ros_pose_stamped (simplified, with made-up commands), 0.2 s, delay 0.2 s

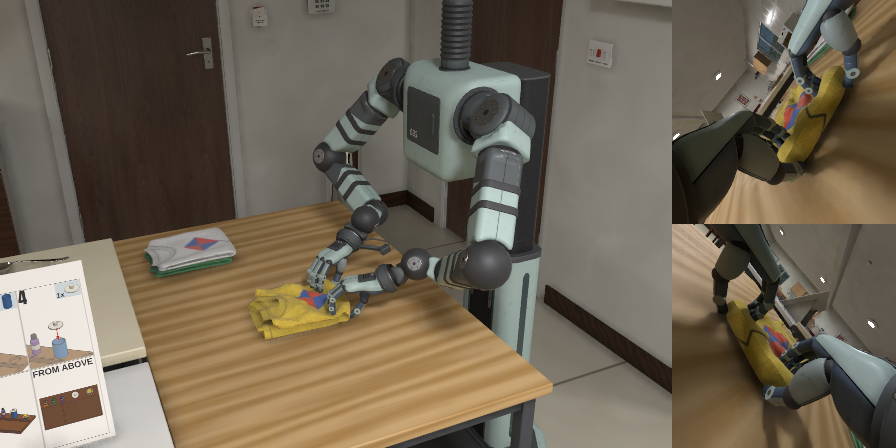R 358 -39 21, 39 18 -90, 82 38 43, 31, tips 13 17 104, 17 61 105, 4 61 105, -11 61 102. L 361 71 22, 39 -17 -91, -82 38 -42, 32, tips 13 -17 104, 17 -61 105, 4 -61 105, -11 -60 103. Base. Camera 877 1316 832, -34 -85 -41, -92 39 -3
right_pose: {position: {x: 0.3579, y: -0.0390, z: 0.0214}, orientation: {x: 0.525, y: 0.822, z: 0.187, w: 0.117}}
right_gripper: {position: 0.0314}
right_thumb: {thumb_x: 0.0126, thumb_y: 0.0172, thumb_z: 0.1040}
right_index: {index_x: 0.0174, index_y: 0.0610, index_z: 0.1053}
right_middle: {middle_x: 0.0036, middle_y: 0.0614, middle_z: 0.1052}
right_ring: {ring_x: -0.0106, ring_y: 0.0614, ring_z: 0.1023}
left_pose: {position: {x: 0.3609, y: 0.0709, z: 0.0217}, orientation: {x: -0.525, y: 0.823, z: -0.179, w: 0.123}}
left_gripper: {position: 0.0318}
left_thumb: {thumb_x: 0.0128, thumb_y: -0.0169, thumb_z: 0.1043}
left_index: {index_x: 0.0175, index_y: -0.0613, index_z: 0.1055}
left_middle: {middle_x: 0.0035, middle_y: -0.0614, middle_z: 0.1051}
left_ring: {ring_x: -0.0109, ring_y: -0.0603, ring_z: 0.1026}
base: {forward: 0.0000, left: 0.0000, turn_left: 0.000}

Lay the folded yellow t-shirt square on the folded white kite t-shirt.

right_pose: {position: {x: 0.3637, y: -0.0373, z: 0.0180}, orientation: {x: 0.525, y: 0.822, z: 0.187, w: 0.117}}
right_gripper: {position: 0.0201}
right_thumb: {thumb_x: 0.0128, thumb_y: 0.0217, thumb_z: 0.1049}
right_index: {index_x: 0.0174, index_y: 0.0534, index_z: 0.1053}
right_middle: {middle_x: 0.0036, middle_y: 0.0537, middle_z: 0.1053}
right_ring: {ring_x: -0.0106, ring_y: 0.0531, ring_z: 0.1023}
left_pose: {position: {x: 0.3671, y: 0.0695, z: 0.0182}, orientation: {x: -0.525, y: 0.822, z: -0.180, w: 0.125}}
left_gripper: {position: 0.0193}
left_thumb: {thumb_x: 0.0129, thumb_y: -0.0223, thumb_z: 0.1042}
left_index: {index_x: 0.0174, index_y: -0.0521, index_z: 0.1055}
left_middle: {middle_x: 0.0035, middle_y: -0.0537, middle_z: 0.1052}
left_ring: {ring_x: -0.0109, ring_y: -0.0509, ring_z: 0.1026}
